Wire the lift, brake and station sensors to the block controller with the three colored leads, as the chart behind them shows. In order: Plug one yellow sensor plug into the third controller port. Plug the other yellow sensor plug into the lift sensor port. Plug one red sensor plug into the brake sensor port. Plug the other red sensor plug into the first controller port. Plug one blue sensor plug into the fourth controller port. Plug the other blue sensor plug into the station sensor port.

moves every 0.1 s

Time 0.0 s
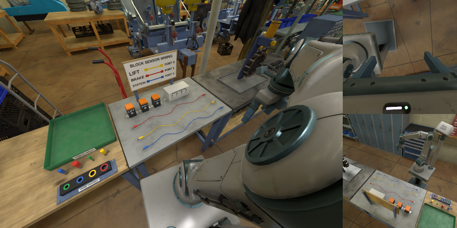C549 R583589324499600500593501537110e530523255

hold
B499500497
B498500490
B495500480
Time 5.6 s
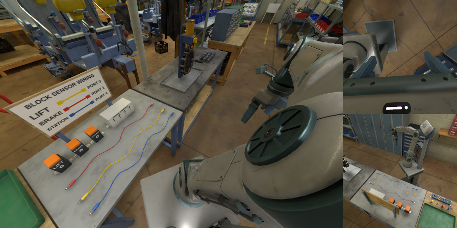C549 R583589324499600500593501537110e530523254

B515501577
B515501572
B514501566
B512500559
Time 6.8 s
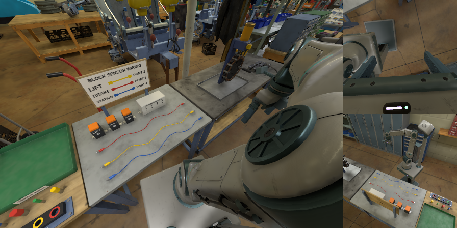C549 R583589324499600500593501537110e530523255

hold
R496507510500502500460 B500500500
R491516521500506500460
R485526534500511500460
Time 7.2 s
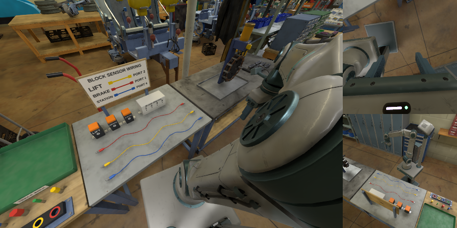C549 R580594330499600500595501530070e530522259

R481533543500515500466
R479537548500518500500
R478537550501520500500
R478537549501521500500
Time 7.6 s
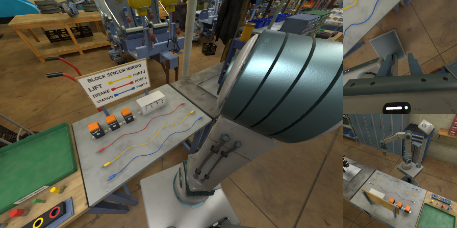C549 R571610350499600500600501503036e529520278

R478538548501522500500
R478538550501522500500
R478538550501521500500
R478537549501521500500
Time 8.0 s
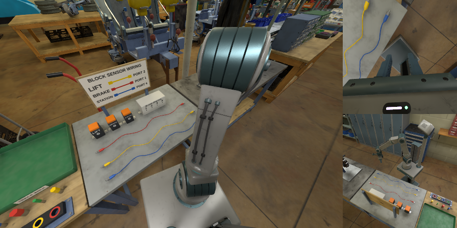C549 R562626371500600500596500471036e526524301

R478537549501521500500
R478538550501521500500
R478538550501521500500
R478538549501521500500
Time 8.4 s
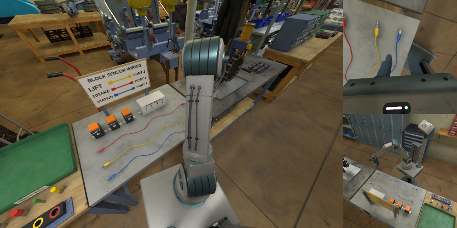C549 R552642392500600499582500443036e520533325

R478538548501521500500
R480538544501519500500
R483537538501516500500
R488534525501511500500
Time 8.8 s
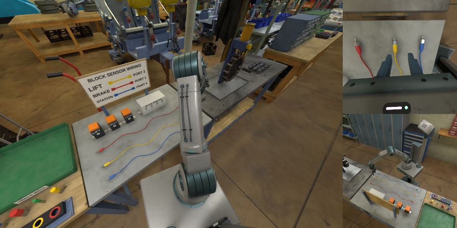C549 R544659409500600499564499423036e514548343

R494529513501507500500
R498516505
R500505502
hold
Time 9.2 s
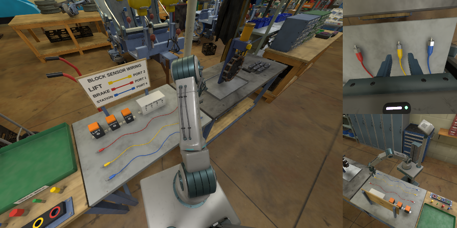C549 R543665411500600500561500421036e513553348

hold
R497513498
R494525496
R495528497
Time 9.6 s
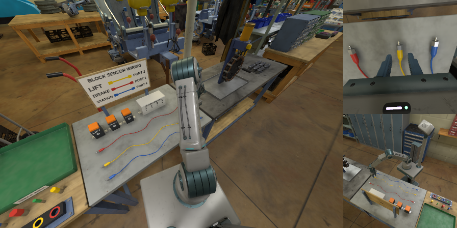C549 R542672410500600500561500421036e513555350

R498523498
R499515499
R499508500
hold
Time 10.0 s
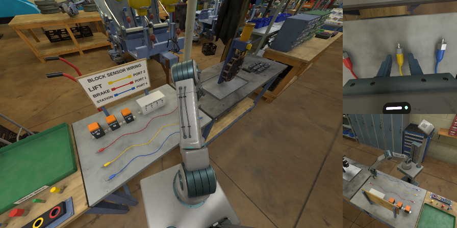C549 R541678410500600500561500421036e513559352

hold
R500499500500500500464
hold
R500500500
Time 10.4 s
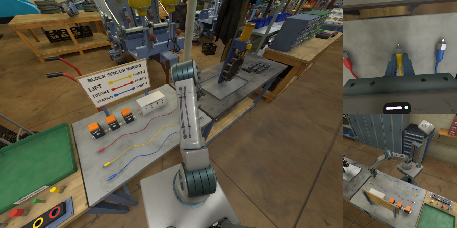C549 R541677410500600500561500421013e513559353

hold
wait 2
R500488500
R499476500500499500500
R495468499500494500500
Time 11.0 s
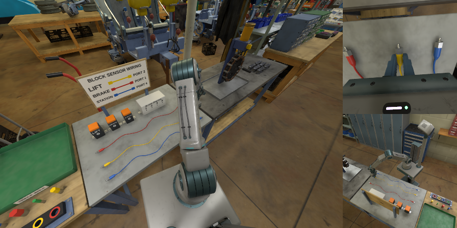C549 R541673410500600500561500421013e513556350

R489467498500487500500e494482483
R480471498500479500500e492483483
R471478497500474500500
R465486496499472500500
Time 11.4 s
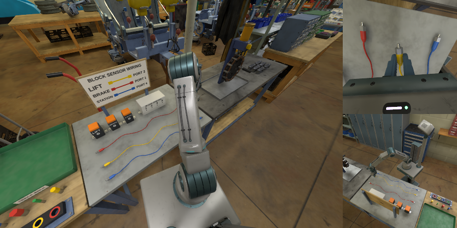C549 R533660409500600501581500441013e510548343

R462492496499471500500
R462497496500470500500
R461499496500470500500
R461500496500471500500
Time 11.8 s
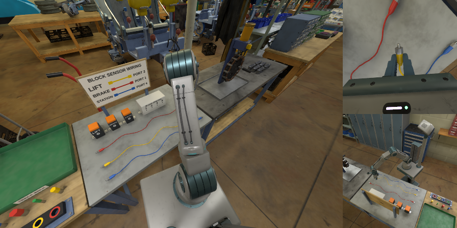C549 R517658407500600500598500483013e507545339

R461500496500471500500
R462500496500471500500
R462499497500471501500
R461499498500471501500
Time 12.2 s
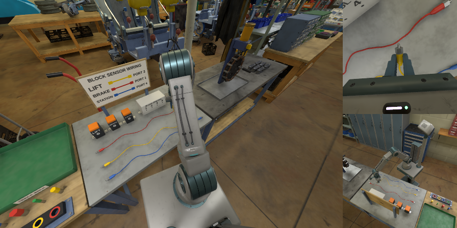C549 R500658405500600500596500526013e504544337

R461500499500472500500
R462500502500477500500
R464499507500484500500
R471500512500491500500
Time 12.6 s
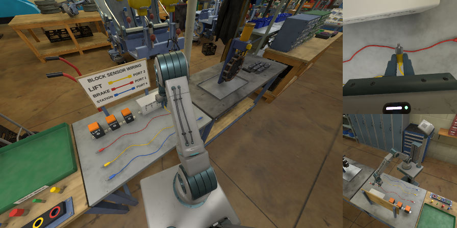C549 R484658406500600500582500558013e499547338

R479500514
R490500510
R497499504
hold
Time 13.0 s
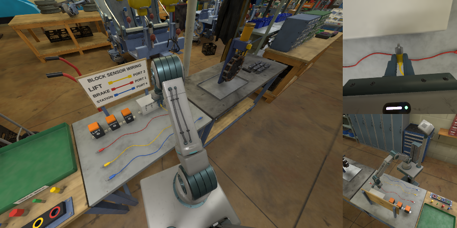C549 R478658410500600500580500560013e497550340

hold
R498515502
R496527504500500499500
R496526505
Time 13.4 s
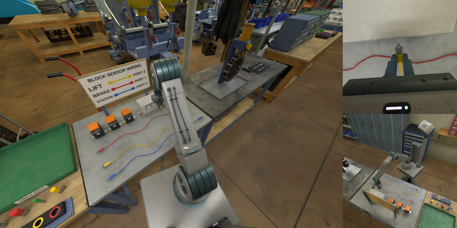C549 R477664411500600500580500560013e495553343

R497516505
R497508504
R497503505
R495500506
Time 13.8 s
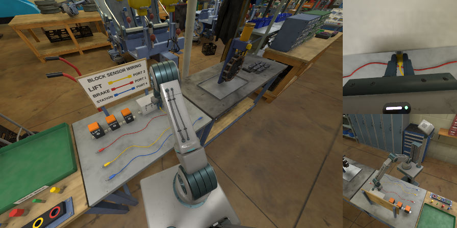C549 R476668413500600500580500560013e494557346

R495500507
R494500509
R492500511
R493501510
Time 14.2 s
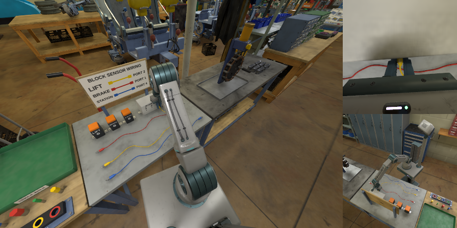C549 R473668416501600499580500560013e492559348

R495501507
R499501502
R501501498
R502500498
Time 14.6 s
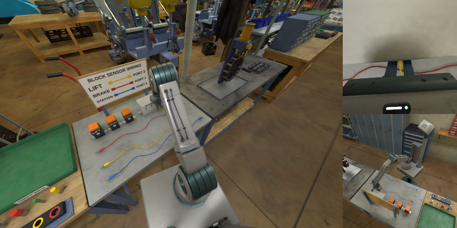C549 R474668416500600500580500560013e493559347

hold
R501500498
hold
R501500498499500500523
hold
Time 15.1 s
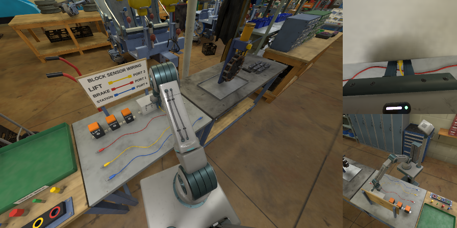C549 R474668415500600500580500560015e493558347

hold
hold
R500498499
R501488495
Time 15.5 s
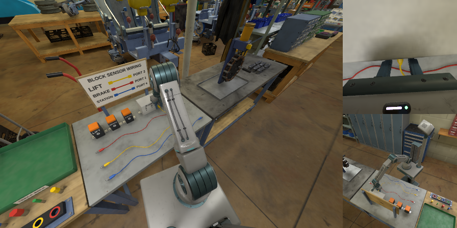C549 R474668415500600500580500560036e493558347

R500478488
R489477472501497500500
R477483457500493500500
R468491448500486500500
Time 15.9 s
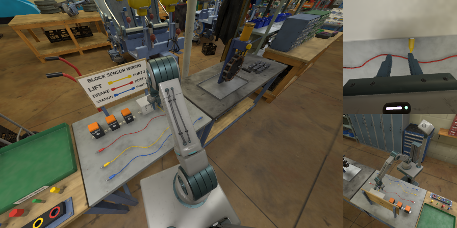C549 R469660404500600500577500564036e493549337

R465497446500480500500
R464500446499477500500
R463501446499475500500
R463502446500474500500
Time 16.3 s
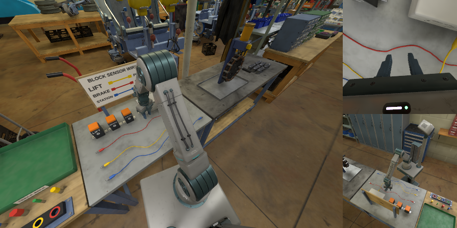C549 R454659380500600500552500585036e490541326

R463502446500474500500e487491476
R463501446500475500500
R464501446499475499500
R464501446499474500500
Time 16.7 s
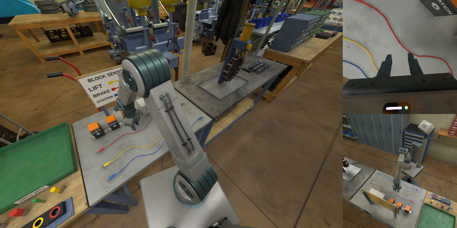C549 R439660356500600500516499599036e484538316

R464502446499474500500
R464502446500474500500
R464502446500474500500
R464502446500475500500
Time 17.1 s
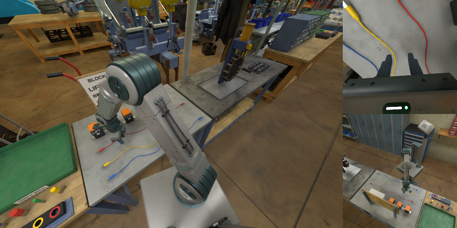C549 R424661333500600500476500597036e478538309

R464502446500475500500
R466502449499477500500
R469504454499481500500
R477509466500487501500
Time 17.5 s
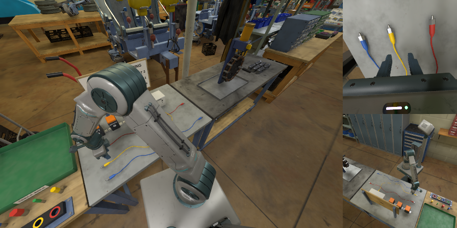C549 R409662311501600500445500584036e470541303

R485511476500492501500
R492508488
hold
R500500500500500500500
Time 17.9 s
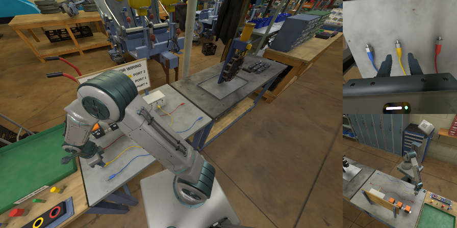C549 R405665304500600500439500580036e466543301

hold
R501502500
R503512501500498500500
R504523501500496500500
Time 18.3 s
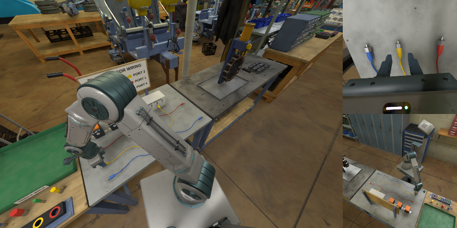C549 R406669305500600500438500578036e465544302

R503526501
R502523500
R501514500500499500500
R501507500
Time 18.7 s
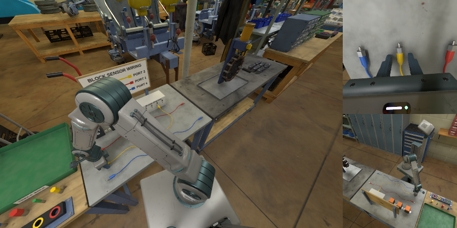C549 R407677305500600500436500577036e461549303

R500502501
hold
R500500500500500500464
hold
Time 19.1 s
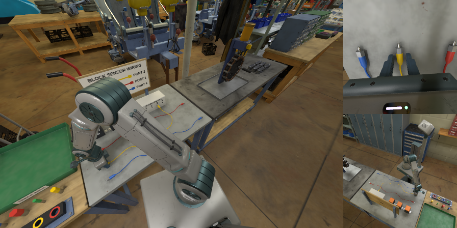C549 R407677305500600500436500577014e460549303

hold
hold
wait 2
R500491500
R500482501500501500500
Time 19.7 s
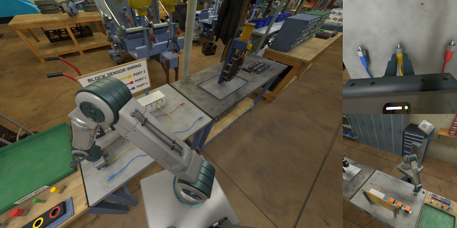C549 R407675305500600500436500577013e461548303

R500476501500505500500
R500476502499510500500
R497477505499517500500
R495479508500523500500
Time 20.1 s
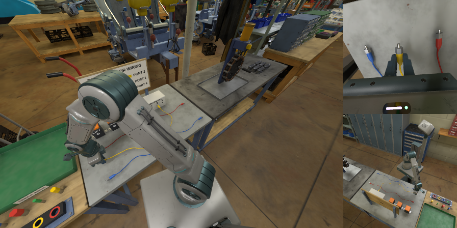C549 R406665306500600500452501588013e466543301

R493482512500527500500
R492485516500528500500
R491489519500528500500
R490493520500528500500
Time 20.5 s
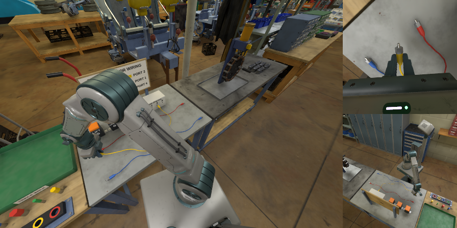C549 R402659313500600500492500600013e467542300

R489496520500528500500
R489498521500527500500
R489500521500527500500
R489501521501528500500
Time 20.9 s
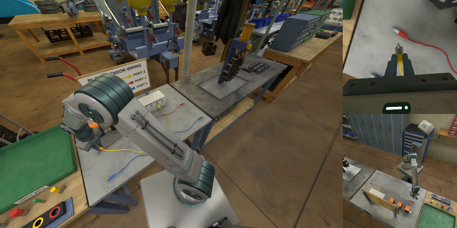C549 R397658322500600499534500594013e463546301

R489502521501528500500e488510498
R489502520500527501500e488511499
R489503520500527501500
R489505520500525500500
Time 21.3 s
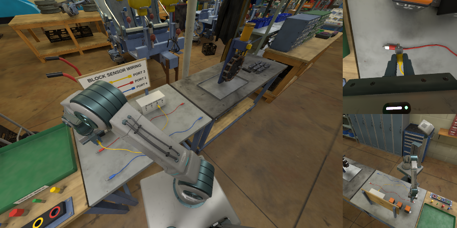C549 R392659331500600500569500573013e458550301

R488507519500520500500
R488509518500514500500
R489510517500507501500
R491511515
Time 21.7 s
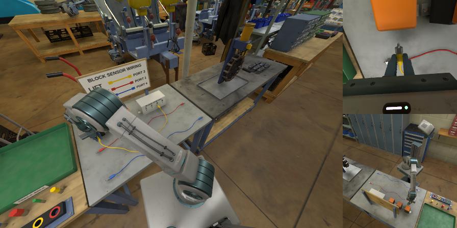C549 R387663339500600500580500559013e453557304

R495507509500500500500
R498503503
hold
hold
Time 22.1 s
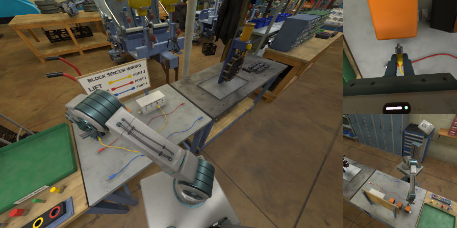C549 R386665340500600500580500559013e451560305

R498505503
R496509506501500500500
R496508506
R496503505
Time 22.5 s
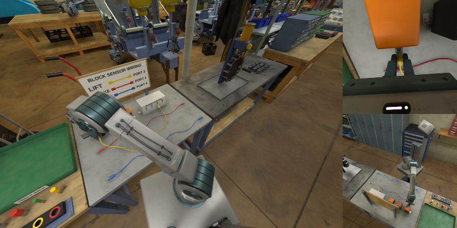C549 R384668342500600500580500559013e450563306

R496500506
R495500508
R494501509
R492499511
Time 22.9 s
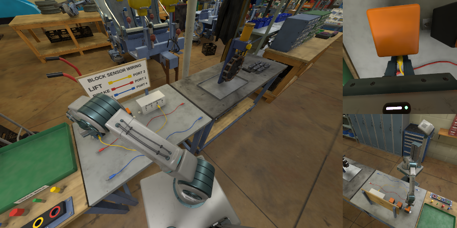C549 R382668345501600500580499559013e448566308

R493500510
R495500507
R499500501
R501500498
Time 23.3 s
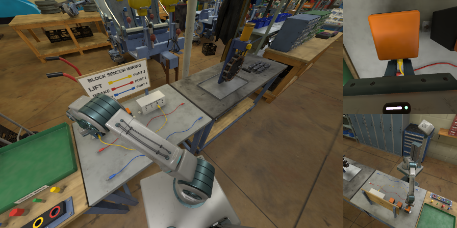C549 R382668345500600500580500560013e448566309

R502500497
hold
hold
R501499500500500500500
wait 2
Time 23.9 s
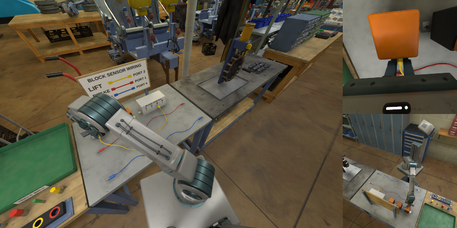C549 R382668345499600501580500560013e449565308

hold
hold
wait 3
R500500500500500500523
hold
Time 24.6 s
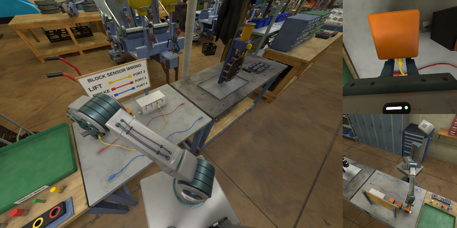C549 R382668345499600501580500560036e449565308

hold
hold
hold
R501497498
R503493496
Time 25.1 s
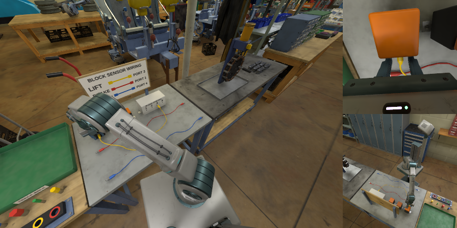C549 R382667345499600501580500560036e449565308

R503490496500500499500
R503490496
R502491496
R502491496
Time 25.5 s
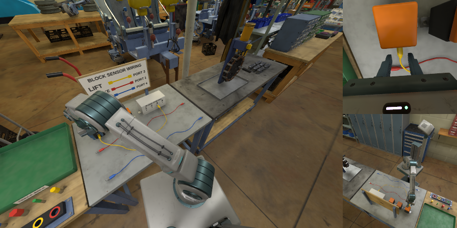C549 R383663343500600501580499560036e450562306

R503491495500497500500
R503493493500492500500
R503494492499485500500
R503495492499477500500
